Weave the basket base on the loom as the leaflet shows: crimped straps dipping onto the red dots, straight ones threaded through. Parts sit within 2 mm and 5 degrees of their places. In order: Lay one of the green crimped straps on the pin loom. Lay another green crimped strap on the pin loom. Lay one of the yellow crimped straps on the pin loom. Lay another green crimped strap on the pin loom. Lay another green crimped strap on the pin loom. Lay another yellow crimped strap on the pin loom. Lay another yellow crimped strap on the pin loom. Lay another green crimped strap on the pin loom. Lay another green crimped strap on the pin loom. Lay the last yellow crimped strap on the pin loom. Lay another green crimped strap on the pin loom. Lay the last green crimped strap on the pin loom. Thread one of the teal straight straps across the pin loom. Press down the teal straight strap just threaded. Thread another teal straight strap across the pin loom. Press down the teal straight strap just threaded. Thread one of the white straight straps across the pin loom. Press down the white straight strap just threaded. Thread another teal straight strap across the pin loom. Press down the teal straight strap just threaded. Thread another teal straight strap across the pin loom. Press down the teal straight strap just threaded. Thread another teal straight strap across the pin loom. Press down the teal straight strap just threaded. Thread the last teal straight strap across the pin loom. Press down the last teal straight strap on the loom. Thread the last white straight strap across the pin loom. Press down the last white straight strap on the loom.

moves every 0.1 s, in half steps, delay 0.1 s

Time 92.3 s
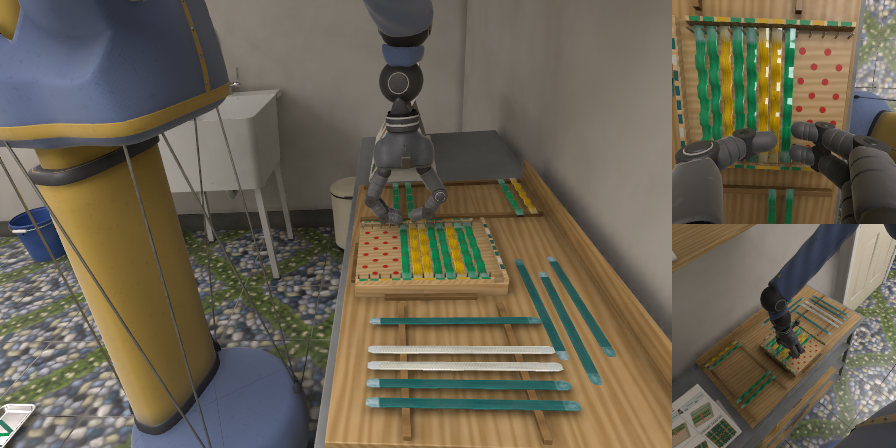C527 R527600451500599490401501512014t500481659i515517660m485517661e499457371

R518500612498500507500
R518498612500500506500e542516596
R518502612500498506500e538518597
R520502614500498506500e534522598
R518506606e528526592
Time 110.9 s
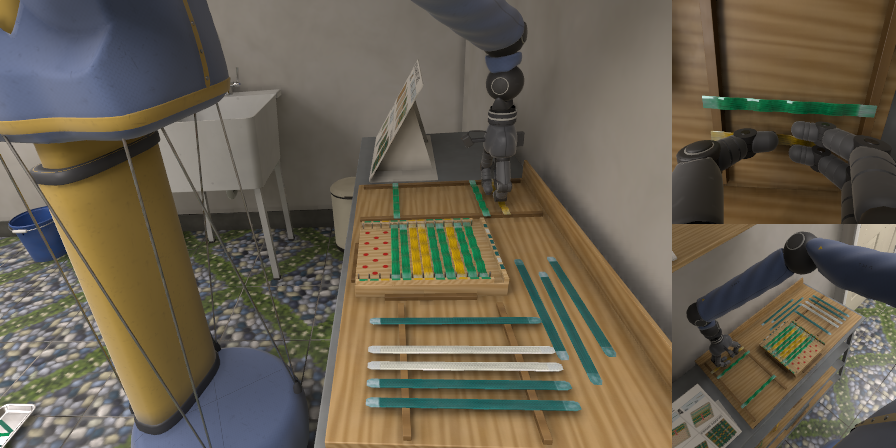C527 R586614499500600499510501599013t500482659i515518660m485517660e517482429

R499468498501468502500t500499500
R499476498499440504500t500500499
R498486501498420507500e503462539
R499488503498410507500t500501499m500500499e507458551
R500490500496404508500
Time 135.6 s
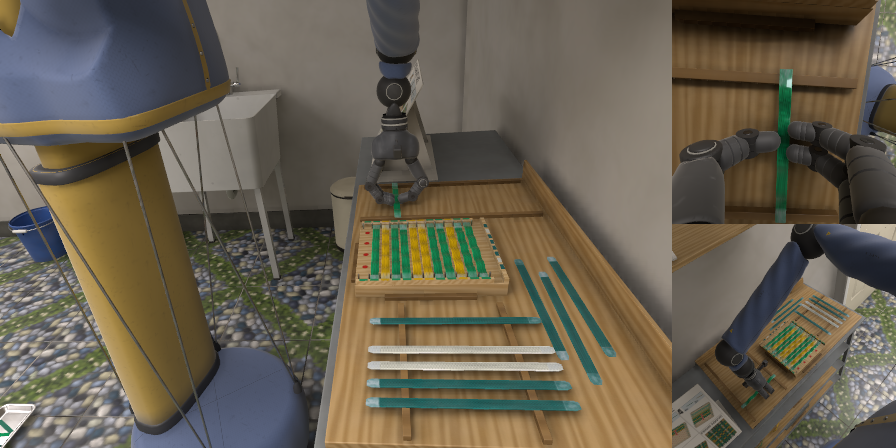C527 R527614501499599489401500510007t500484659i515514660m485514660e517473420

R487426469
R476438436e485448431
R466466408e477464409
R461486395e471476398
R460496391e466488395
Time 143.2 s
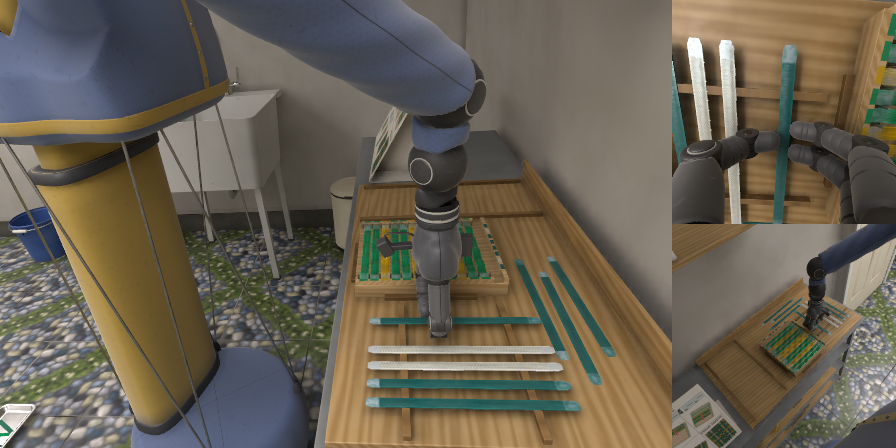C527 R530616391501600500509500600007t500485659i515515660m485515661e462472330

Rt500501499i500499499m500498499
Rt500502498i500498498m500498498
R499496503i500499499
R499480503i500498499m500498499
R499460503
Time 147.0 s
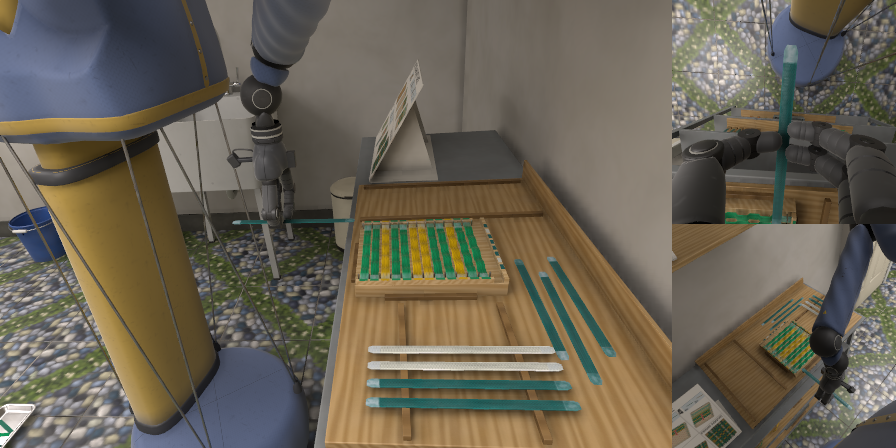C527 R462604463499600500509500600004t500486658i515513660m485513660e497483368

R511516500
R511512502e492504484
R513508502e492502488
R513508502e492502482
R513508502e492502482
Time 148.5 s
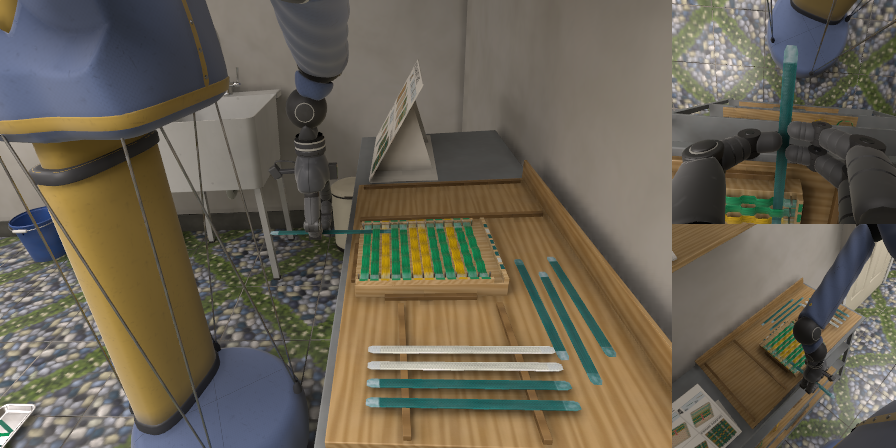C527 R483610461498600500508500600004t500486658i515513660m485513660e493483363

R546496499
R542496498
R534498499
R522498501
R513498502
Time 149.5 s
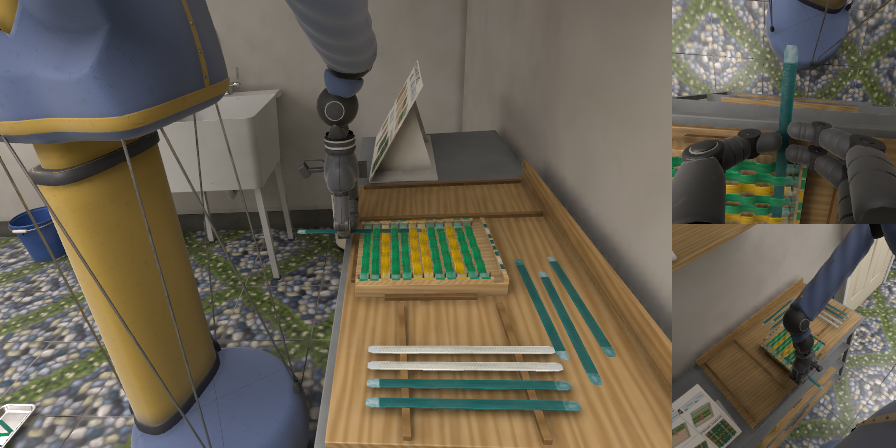C527 R496610460499600501508499600004t500486658i515513660m485513660e493480362

Rt500498500i500502500m500502500
Rt500497500i500503500m500503500
Rt500495501i500505500m500505500
Rt500493501i500506500m500506500
Rt500493500m500505500
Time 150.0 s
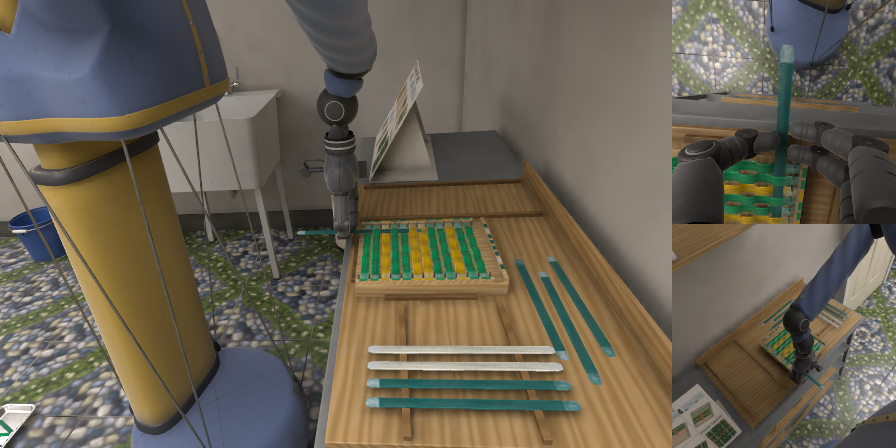C527 R496610460499600501508499600011t500482659i515517660m485516660e493480362

Rt500496500
Rt500499500
Rm500501500
R491498503
R474498505
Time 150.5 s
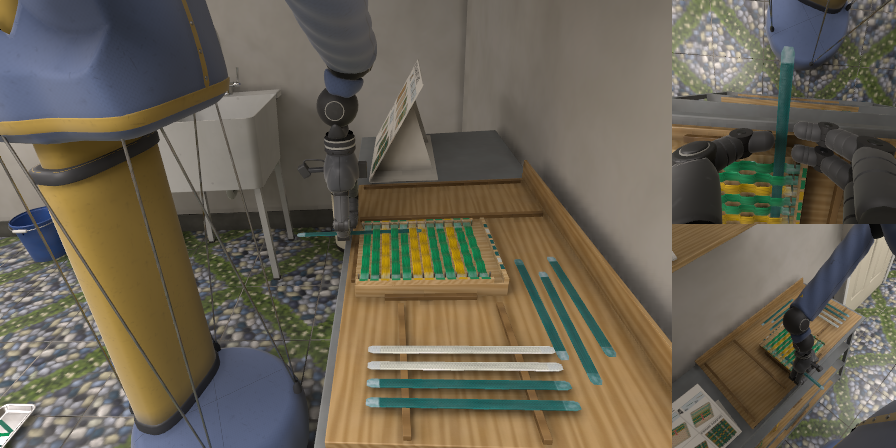C527 R496610460499600501508499600020t500478659i515520660m485520660e493480362

R451498506
R429498508e497510499
R412496509e500512506
R406496509e501516508
R406496509
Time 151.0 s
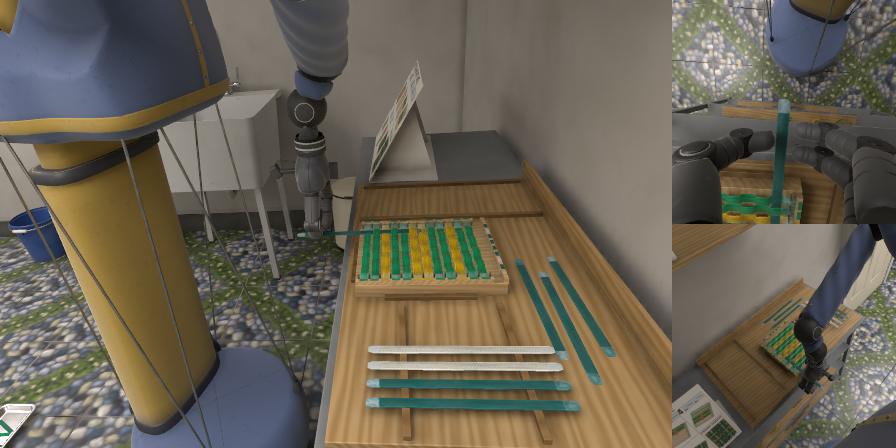C527 R480610462499600501508499600020t500478659i515520660m485520660e493482363

R410498510
R427498510
R451498506
R473502497
R490510482
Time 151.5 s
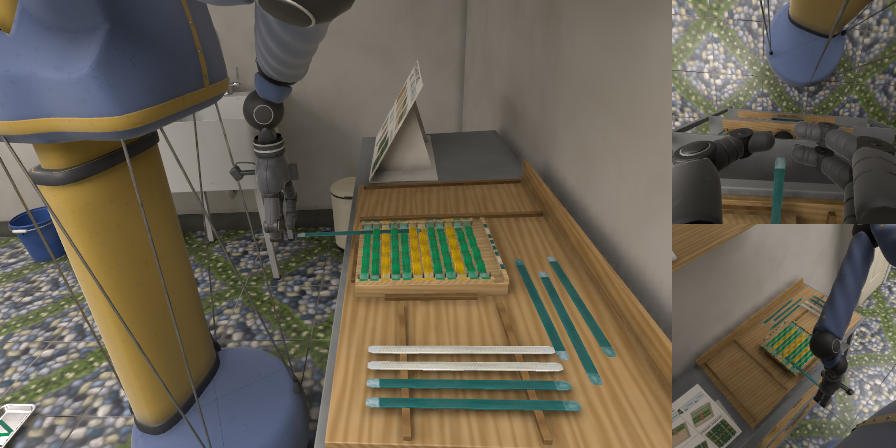C527 R462610463499600501508499600020t500478659i515520660m485520660e495488366

R498512475
R500510475
R500506483
R500504494
hold
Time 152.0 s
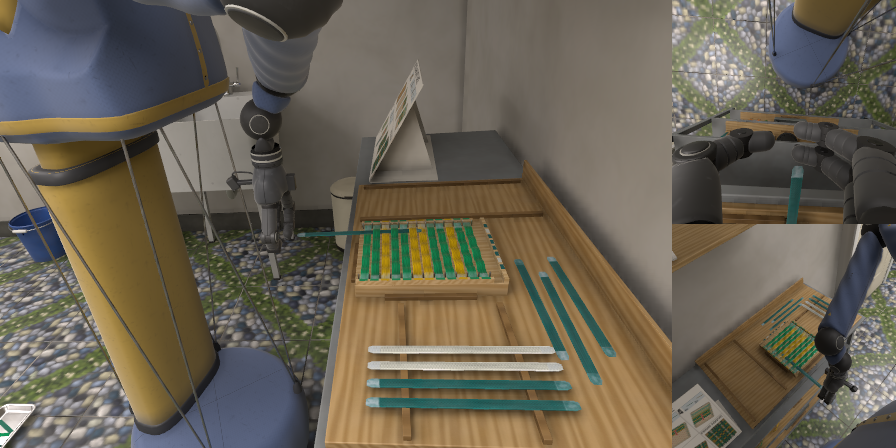C527 R461613457499600501508499600020t500478659i515520660m485520660e490490360

hold
R501498502
hold
hold
hold
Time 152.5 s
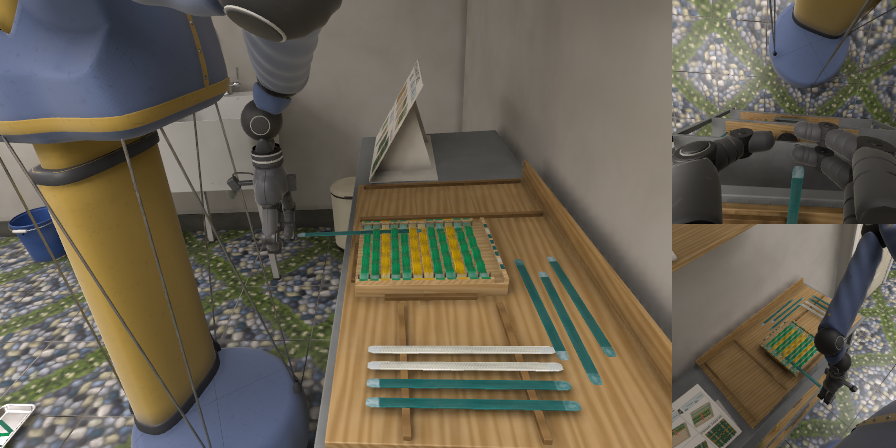C527 R461613457499600501508499600020t500478659i515520660m485520660e489490359

R507498502
R515498499
R519496500e495486491
R520494502
R526494502
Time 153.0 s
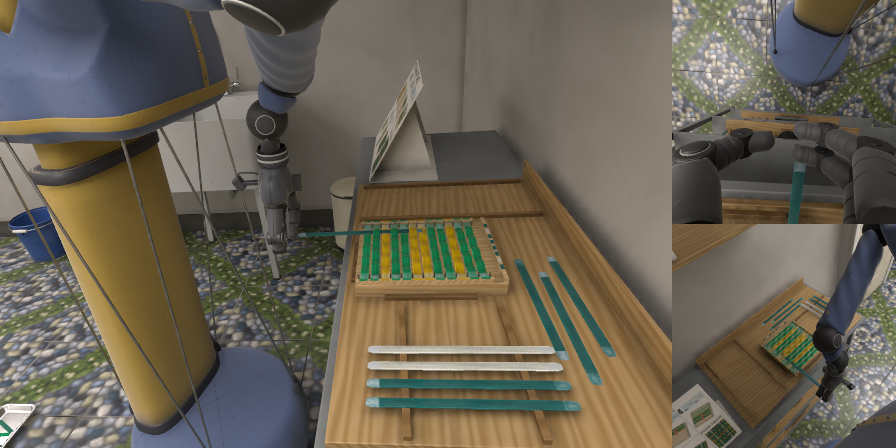C527 R465613457499600501508499600020t500478659i515520660m485520660e489489359

R532496500
R542496498
R550498497
R554498498
R556498497e496484495
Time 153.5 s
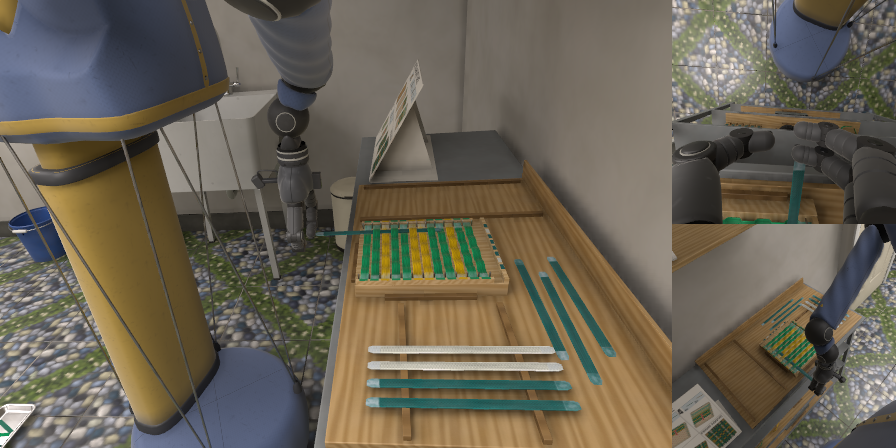C527 R475612456498600501508499600020t500478659i515520660m485520660e489486357

R554498498e499482496
R552498499
R552498499
R550498497
R538498500
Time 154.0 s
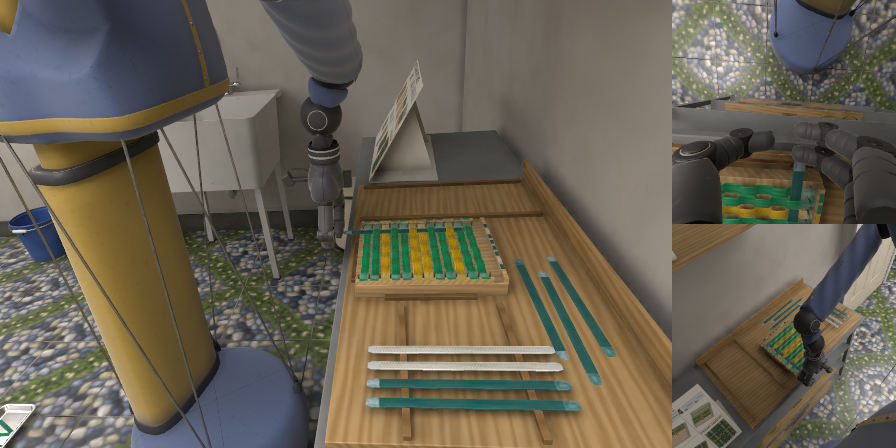C527 R490612455498600501508499600020t500478659i515520660m485520660e489482357

R526498502
R513498502
hold
hold
R494484502t500504500i500497500m500497500
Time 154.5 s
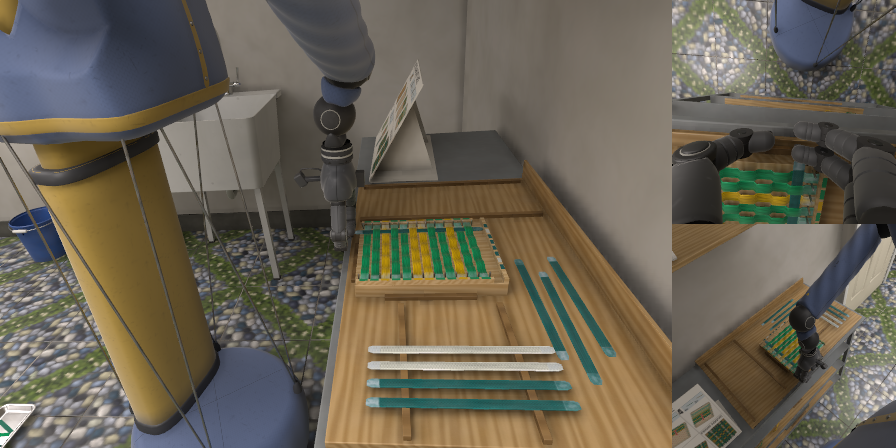C527 R495612454498600501508499600020t500478659i515520660m485520660e489481357

R489466500t500502499i500498500m500499500
R496442482t500504498i500497499m500497499e484450474
R508432455t500505497i500496498m500496498
R522448423t500501500i500499500m500498500
R527476400i500499500
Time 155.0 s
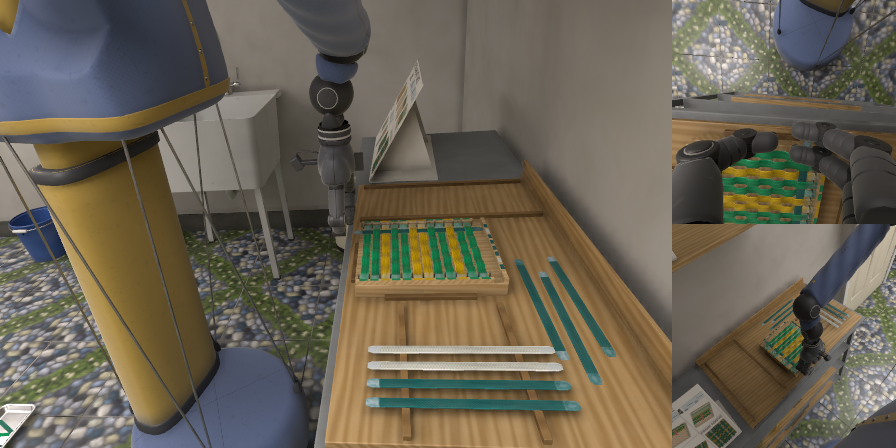C527 R495601448499600501508499600011t500483657i515517659m485517659e486472352

R530492390498500501500t500498502i500501501m500501501e424478421
R533496387497502499500
R533498389
R532498390e424486440
R532496390499500498500e427486447
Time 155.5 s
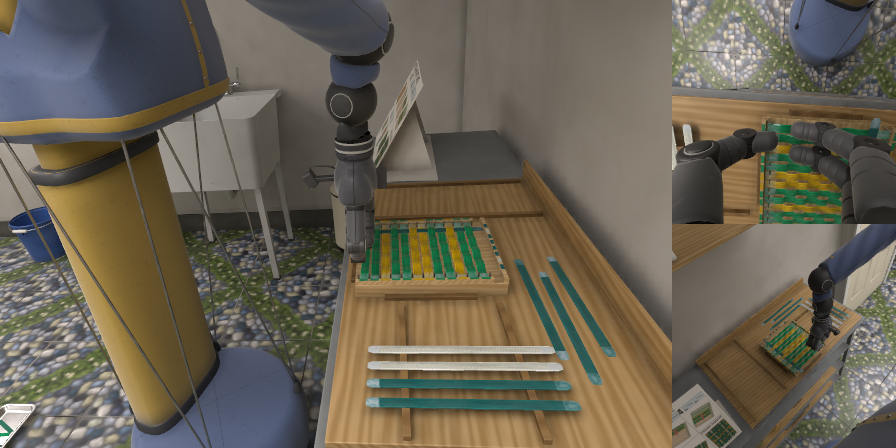C527 R504599418499600501509499600013t500481659i515517660m485517660e466466332

R533496389e431488454
R531498388e435490459
R532494390497502499500
R533496387
R532498391
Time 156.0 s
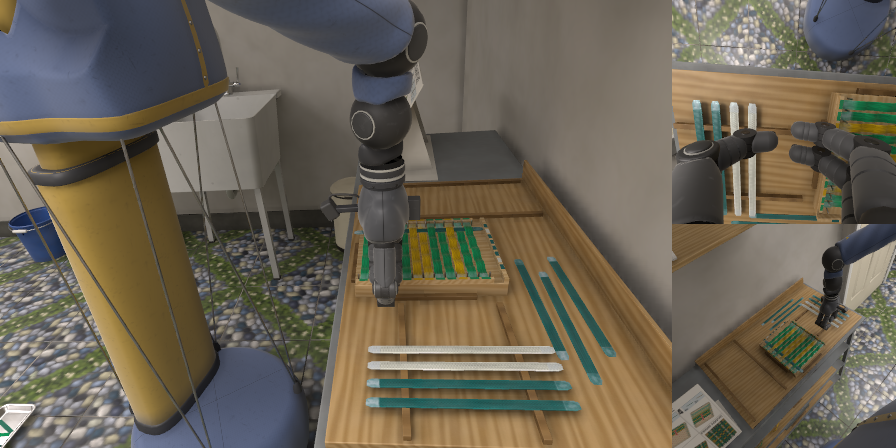C527 R512599388499600501509499600013t500481659i515517660m485517660e448462320

R533498387499500496500e457496479
R530500392e462494482
R528502399
R526502410
R519504438
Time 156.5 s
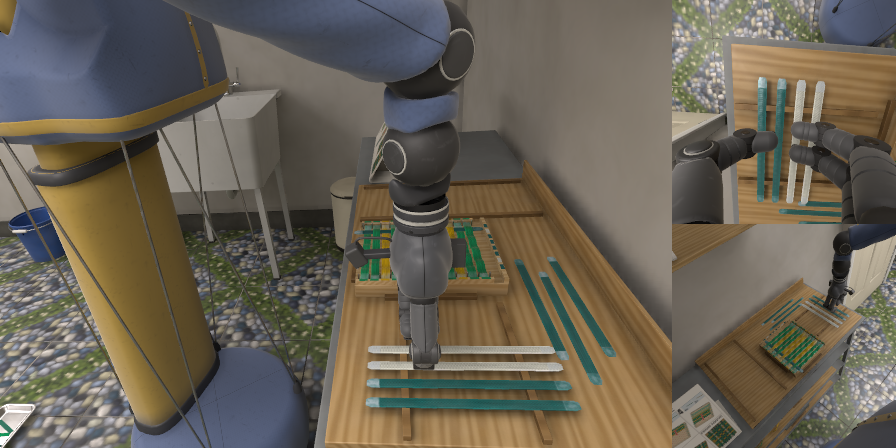C527 R520600359500600501509499600013t500481659i515517660m485517660e437461315

R511502464
R504500486
hold
R498498501
hold
hold
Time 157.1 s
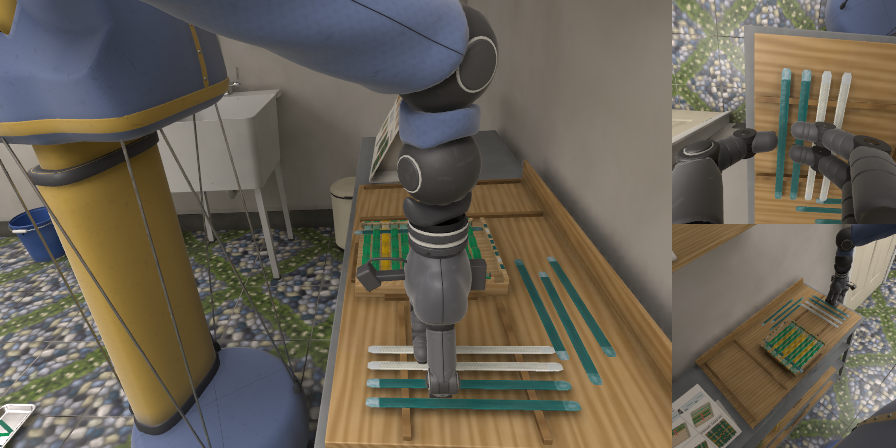C527 R522601351501600500510500600013t500481659i515517660m485517660e436462314

hold
hold
R503506503
R510518503
R515532501
R519540500e529520511
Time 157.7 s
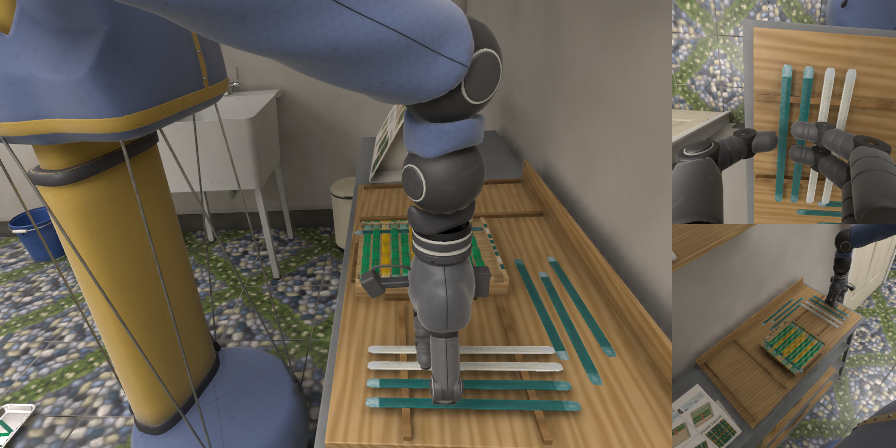C527 R524604351500600500510500600013t500481659i515517660m485517660e437463315

R515542499
R505538502
R499530503
R499516503
R499506503
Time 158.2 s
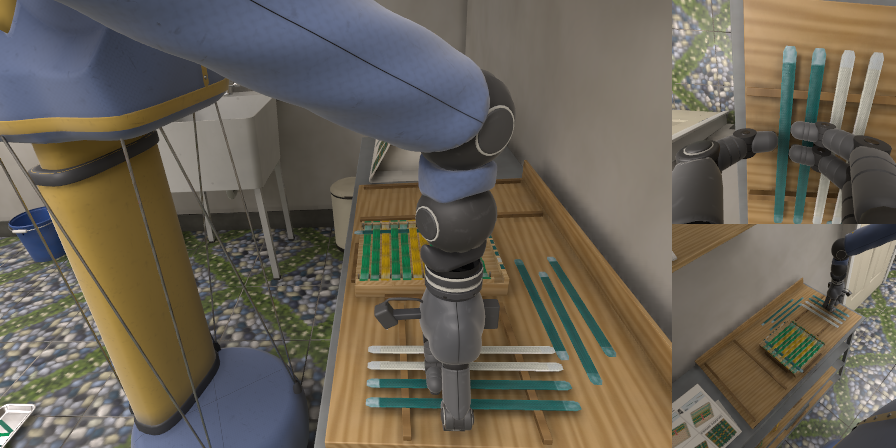C527 R527614351500600500510500600013t500481659i515517660m485517660e442468317

hold
R499496503498502501500
hold
R499496503500500500500
hold
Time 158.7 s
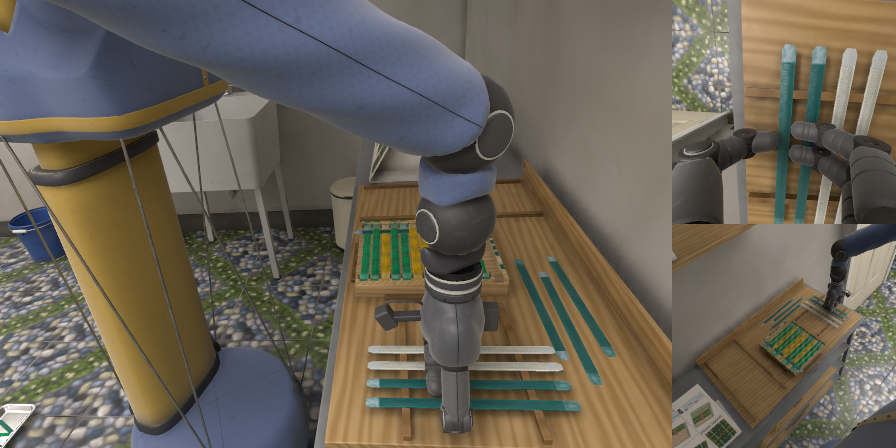C527 R527615351500600499510501599013t500481659i515517660m485517660e443469317

hold
Rt500504500i500496500m500496500
Rt500505500i500495500
Rt500505500m500495500
Rt500504500i500495500m500495500
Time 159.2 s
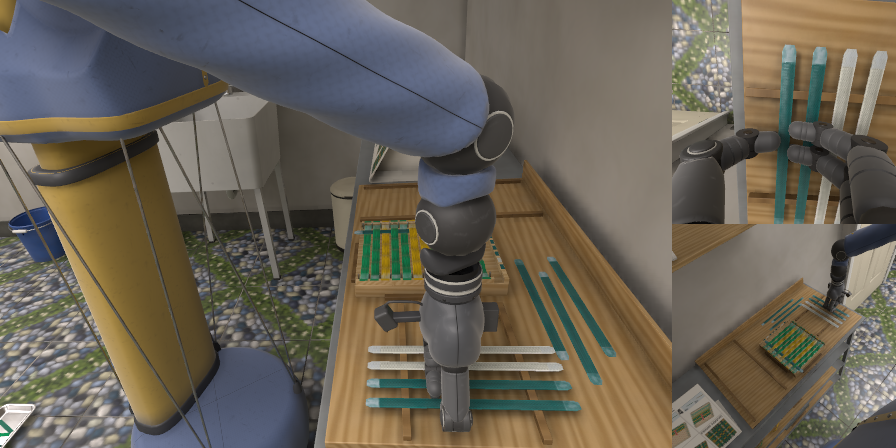C527 R526615351500600500510500599008t500484659i515514660m485515660e442469317

Rt500501498i500499499m500499499
Rt500503497i500498498m500498498
R499494503t500503497i500497498m500497498
R499480503m500497499
R497460503t500503499
